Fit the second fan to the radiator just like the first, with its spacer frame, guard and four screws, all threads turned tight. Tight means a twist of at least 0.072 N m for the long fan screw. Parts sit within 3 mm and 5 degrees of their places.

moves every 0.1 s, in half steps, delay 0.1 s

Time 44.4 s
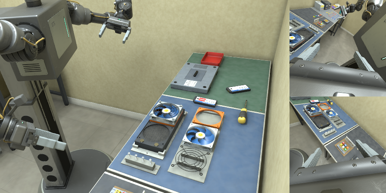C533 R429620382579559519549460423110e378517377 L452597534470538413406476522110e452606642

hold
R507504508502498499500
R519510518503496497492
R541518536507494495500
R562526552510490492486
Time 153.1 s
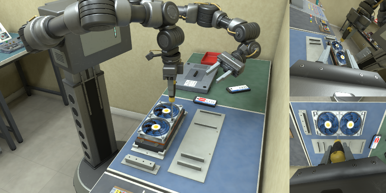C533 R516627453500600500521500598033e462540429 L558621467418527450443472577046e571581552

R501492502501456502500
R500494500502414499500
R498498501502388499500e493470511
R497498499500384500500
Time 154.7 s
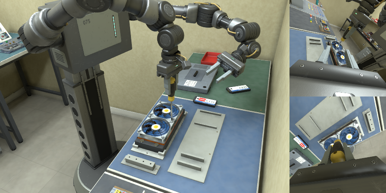C533 R516626452500600500438500421033e461526438 L558621467418527450443472577046e571581552

R500504500500426500500
R498510501500472500500
R500506500500512500500
R498504501502540499500
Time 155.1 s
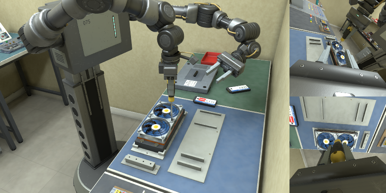C533 R516627452500600499486500401033e461527437 L558621467418527450443472577046e571581552

R498502501502576499500
R498502501502604499500
R499502503503622501500
R499502503503626501500
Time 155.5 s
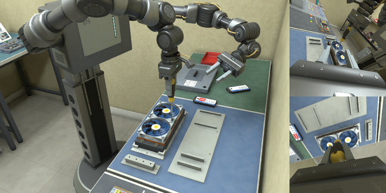C533 R516627452501600499443500418033e461530434 L558621467418527450443472577046e571581552

R499502503502628499500e504528482
R498502501502628499500e501520485
R498502501502626499500
R499502503502628499500e502524487
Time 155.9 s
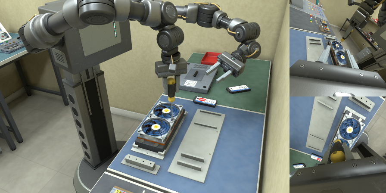C533 R516627453500600499401500490033e462535431 L558621467418527450443472577046e571581552

R501502502502626499500e502514493
R501502502502628499500e500510494
R501502502502628499500e499502498
R501502502502622499500
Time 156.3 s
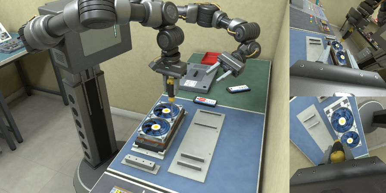C533 R516627453500600499429501570033e462538429 L558621467418527450443472577046e571581552

R501502502502596499500e501508497
R500502500502566499500e500500500
R500500500500484500500e500500500
hold
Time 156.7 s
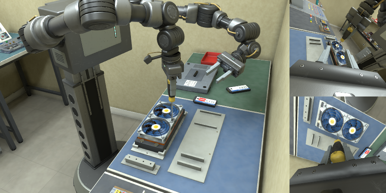C533 R516627453500600499487501599033e462539429 L558622467418527450443472577046e571581552

hold
hold
hold
R500498500500504500500
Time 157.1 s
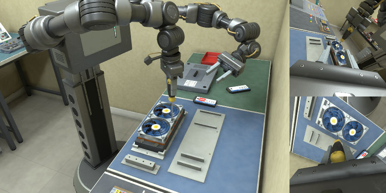C533 R516627453500600499472501596033e463539429 L558621467418527450443472577046e571581552

R500496500500510500500e496490501
R500492500500510500500e496482506
R498488501500496500500e495476508
R495488498500454500500e491474505
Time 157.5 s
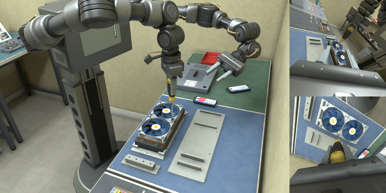C533 R517626453500600499476501597033e462538430 L558622467418527450443472577046e571581552

R492488496502410499500e489478500
R487492492502382499500
R482494492500378500500
R477494489498376501500
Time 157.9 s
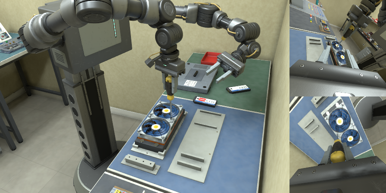C533 R515625452500600500424500565033e460533430 L558622467418527450443472577046e571581552

R473494491498378501500e479462501
R468494488500378500500e474460499
R463494486500376500500e471462498
R460496485500376500500e471464496
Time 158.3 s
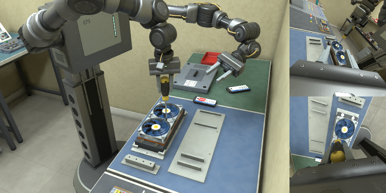C533 R509624450500600500401500486033e456526430 L558622467418527450443472577046e571581552

R460496485500378500500
R460498485499378503500
R458498483499378503500
R458498483500376500500e470482483
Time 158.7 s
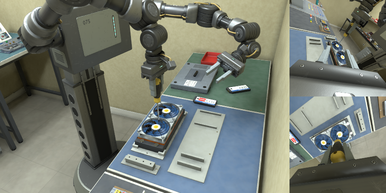C533 R501623447500600500444500417033e450520429 L558621467418527450443472577046e571581552

R458498483500376500500e466492472
R458498485500378500500e470492477
R458500485501376502500e471498474
R462500488501378502500e472496476
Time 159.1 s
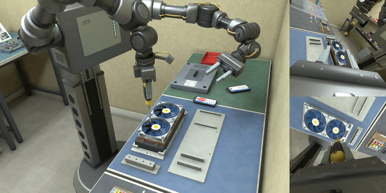C533 R493623443501600500527500404033e444517425 L558622467418527450443472577046e571581552

R464502488500378500500e475506471
R468500488500376500500e475498479
R471502489500376500500e479498484
R476502492498378501500e483504483
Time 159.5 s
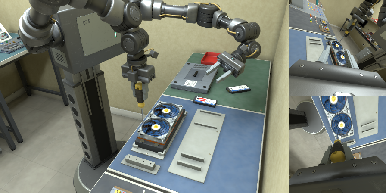C533 R486623441500600500590500456033e439517420 L558621467418527450443472577046e571581552

R479504495498376501500
R486506497499378503500
R490506497501384502500
R496502499500424500500
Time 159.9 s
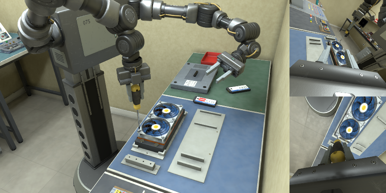C533 R482624440500600500592500539033e436517418 L558621467418527450443472577046e571581552

R498500501500468500500
hold
hold
hold
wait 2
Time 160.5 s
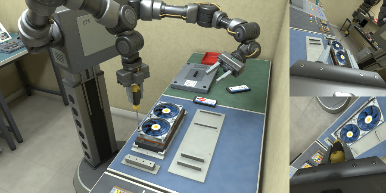C533 R482625440500600500581500559033e436517418 L558621467418527450443472577046e571581552

hold
R499502503
R497504503
R497508503
R498510501500508500500
R500508500500548500500e503506497
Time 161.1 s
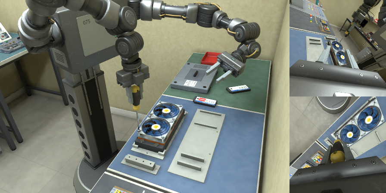C533 R482626440500600500581500559033e437517418 L558621467418527450443472577046e571581552

R500504500500592500500e500508494
R499504498500618500500
R499504498502622499500
R499504498502626499500e497514486
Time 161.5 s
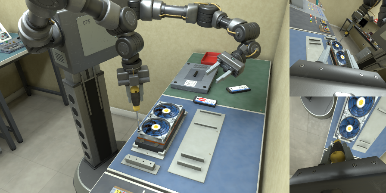C533 R482626440500600500600500502033e437519417 L558621467418527450443472577046e571581552

R499504498500626500500
R498504501500624500500
R498504501500626500500e500514487
R497502499502624499500
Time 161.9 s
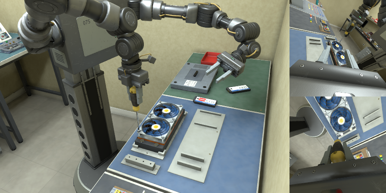C533 R482626440500600500567500425033e436522414 L558621467418527450443472577046e571581552

R497502499502624499500
R498502501500622500500e498512490
R498502501500624500500
R498502501500624500500
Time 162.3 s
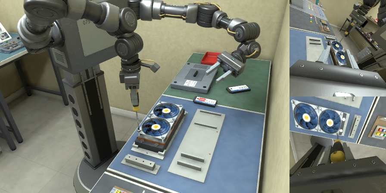C533 R481626440500600500488500401033e436524412 L558622467418527450443472577046e571581552

R498502501500626500500e499512492
R498502501502624499500
R498502501502622499500
R500502500502624499500e502512493
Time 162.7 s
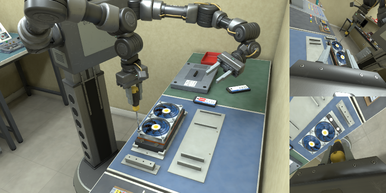C533 R481626440501600500417500444033e435526410 L558621467418527450443472577046e571581552

R501502502500624500500
R501502502500622500500
R501502502500622500500e502514493
R500502500502624499500
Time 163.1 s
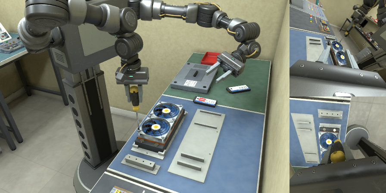C533 R481626440500600499403500525033e436529409 L558621467418527450443472577046e571581552

R500502500502624499500e500512494
R500502500502624499500
R500502500502622499500
R501502502500624500500e502512493
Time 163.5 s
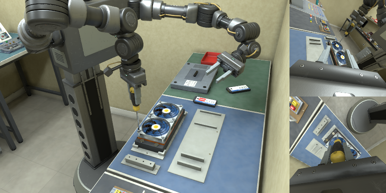C533 R481626440500600500455500589033e436531408 L558621467418527450443472577046e571581552

R501502502500618500500
R500502500500576500500
hold
R500502500502506499500
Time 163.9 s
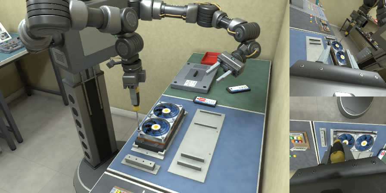C533 R481626440500600500519500598033e436533407 L558621467418527450443472577046e571581552

hold
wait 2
R500498500500500500500
R500494500500492500500
R500492500500452500500
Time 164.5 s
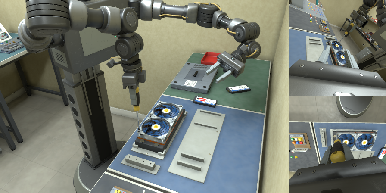C533 R481626440500600500520500598033e436533406 L558622467418527450443472577046e571581552

R498494501500408500500e496484508
R498498501500382500500
R498498501500374500500
R499500498498374501500e501486508
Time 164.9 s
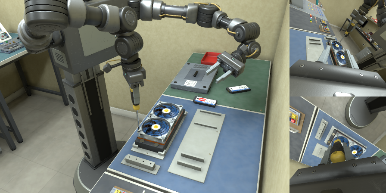C533 R481626440500600500459500591033e435531407 L558621467418527450443472577046e571581552

R499500498498374501500
R500498500500376500500
R498498501500374500500e498486507
R499498498500374500500
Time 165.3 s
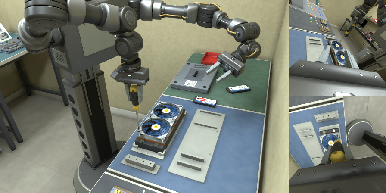C533 R481626440500600500404500527033e435529408 L558621467418527450443472577046e571581552

R499500498498374501500
R500500500500374500500e502486510
R500500500500374500500
R500498500500374500500
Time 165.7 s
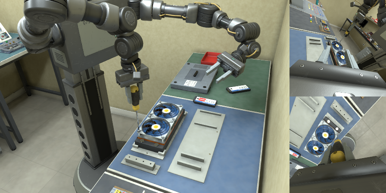C533 R481626440500600500417500444033e435526410 L558621467418527450443472577046e571581552

R500498500500374500500
R500498500500374500500e502486512
R502500499500374500500
R500500500498372501500
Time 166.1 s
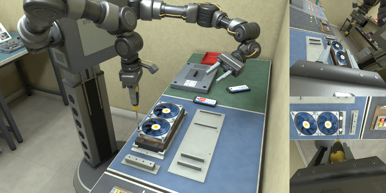C533 R481626440500600500489500401033e435524411 L558621467418527450443472577046e571581552

R500500500500374500500e503488514
R500498500500374500500
R501498502500374500500
R501498502500374500500
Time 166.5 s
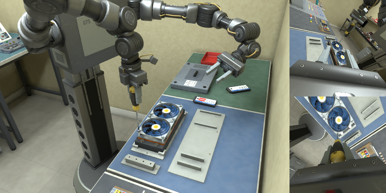C533 R482626440500600500569500428033e436521414 L558622467418527450443472577046e571581552

R501500502500380500500e503486514
R500504500500424500500
R500508500500474500500
R500508500500542500500
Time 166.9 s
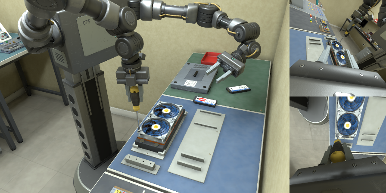C533 R482626440500600500599500486033e436519416 L558621467418527450443472577046e571581552

R500504500500592500500
R499502498500622500500
R499502498502628499500e498514488
R497502499502628499500
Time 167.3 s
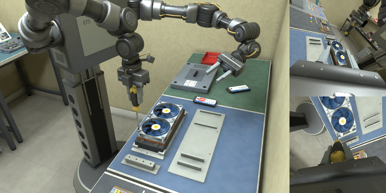C533 R482626440500600500573500432033e437521414 L558621467418527450443472577046e571581552

R497502499499628498500
R498502501500628500500e498514490
R498502501500630500500
R498502501500628500500
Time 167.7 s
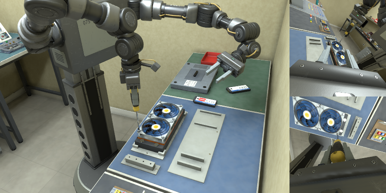C533 R481627440500600500494500400033e436524412 L558622467418527450443472577046e571581552

R498502501502626499500e498512490
R498502501502626499500
R498502501502628499500
R499502503500628500500
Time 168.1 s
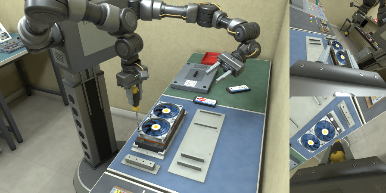C533 R481627440500600500420500440033e436526410 L558621467418527450443472577046e571581552

R499502503502628499500e500512494
R500502500502626499500
R500502500502626499500
R501502502502626499500
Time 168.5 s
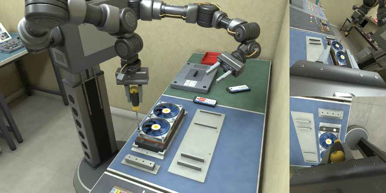C533 R481627440500600500403500523033e436528409 L558621467418527450443472577046e571581552

R501502502500626500500e502512493
R501502502500628500500
R500502500502628499500e500512494
R500502500502624499500
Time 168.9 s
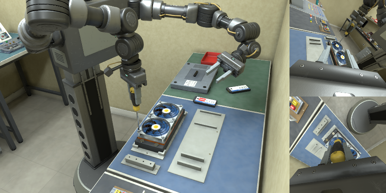C533 R481627440500600499455500589033e436531408 L558621467418527450443472577046e571581552

R500502500502618499500
R500502500500578500500
R500502500500534500500
hold
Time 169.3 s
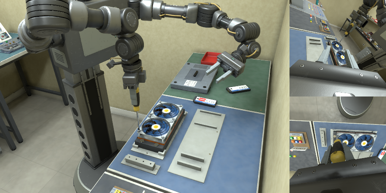C533 R482627440500600500519500598033e436534406 L558621467418527450443472577046e571581552

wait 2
R500498500
R500494500500492500500
R498492501500452500500e496486506
R498494501500408500500e496482508
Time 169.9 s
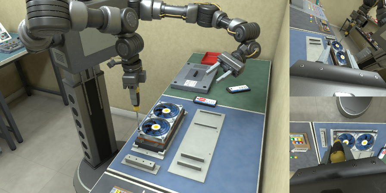C533 R482626440500600500519500598033e436534406 L558622467418527450443472577046e571581552

R498498501500380500500
R500498500500376500500
R499500498500374500500e498486507
R499500498500374500500
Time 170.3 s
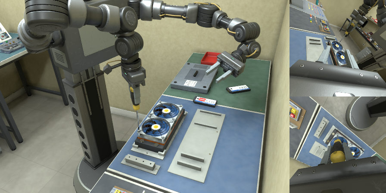C533 R481626440500600500450500586033e436531407 L558621467418527450443472577046e571581552

R498500501500374500500
R498498501498374501500e501486508
R500498500500374500500
R499498498500374500500e499484509
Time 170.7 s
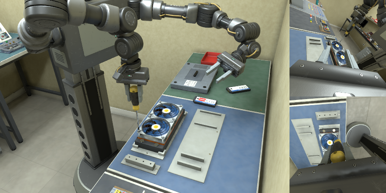C533 R481626440500600500401500517033e435528409 L558621467418527450443472577046e571581552

R499500498500372500500
R500500500500374500500
R500500500500374500500e502488510
R502498499500374500500
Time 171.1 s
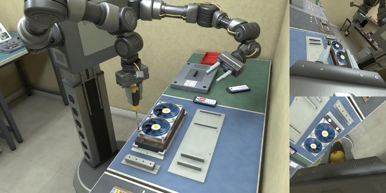C533 R481626440500600500424500435033e435526410 L558621467418527450443472577046e571581552

R502498499500374500500
R500500500500374500500e502486510
R500500500500376500500
R500498500500376500500
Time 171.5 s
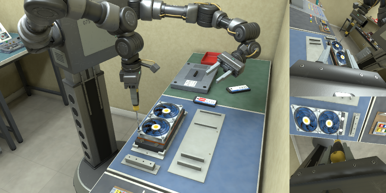C533 R481626440500600500501500400033e436523412 L558621467418527450443472577046e571581552

R501498502500374500500
R501498502500374500500e501486515
R500500500500372500500
R500500500500380500500
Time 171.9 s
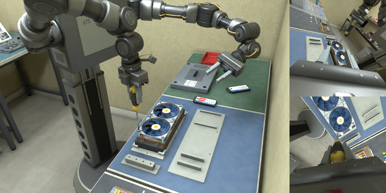C533 R482626440500600500576500435033e436521414 L558622467418527450443472577046e571581552

R500504500500422500500
R500508500500474500500
R500508500500542500500e506504498
R500504500500592500500e502506495
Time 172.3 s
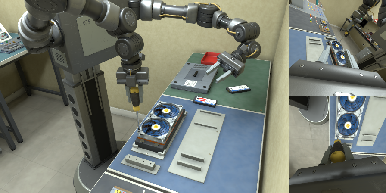C533 R482627440500600500599500485033e436520415 L558621467418527450443472577046e571581552

R500504500500620500500
R499504498500626500500
R497504499502628499500e495514487
R497504499501628497500
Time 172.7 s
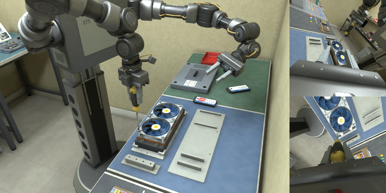C533 R482627440500600500565500424033e437522414 L558622467418527450443472577046e571581552

R498504501499628498500
R498504501500628500500
R498504501500628500500e500514489
R498504501502626499500
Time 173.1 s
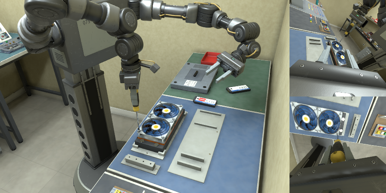C533 R481627440500600500484500401033e436525412 L558621467418527450443472577046e571581552

R498504501502628499500
R498504501502628499500e499514492
R500504500502628499500
R500504500502628499500
